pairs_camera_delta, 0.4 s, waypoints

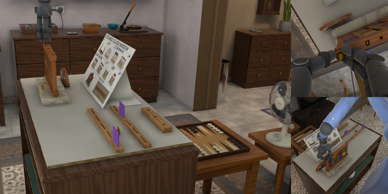R -507 -302 1816, -4 94 34, -9 33 -94, 13, tips 0 -19 176, 15 13 178, -15 20 178. Base. Camera 610, 4 -94 -34

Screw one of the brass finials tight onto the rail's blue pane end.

position x=-1 y=-1 z=+0 rotation rx=-1.9 ry=+43.3 rz=+15.1 grip=-13 thumb thumb_x=+0 thumb_y=+10 thumb_z=-4 index index_x=+0 index_y=-8 index_z=-3 middle middle_x=+0 middle_y=-12 middle_z=-4 | base forward=+0 left=+1 turn_left=+0.0
